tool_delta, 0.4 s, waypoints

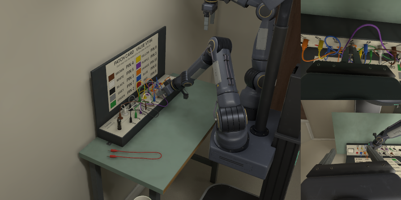R 320 647 1793, 0 100 -1, -42 0 -91, 100. L 52 1022 1689, -65 65 40, -52 0 -85, 11. Base. Camera 1110, 0 53 85, 100 0 0

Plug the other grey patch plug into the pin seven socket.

R500500500 L510500509500500500489 B500500500
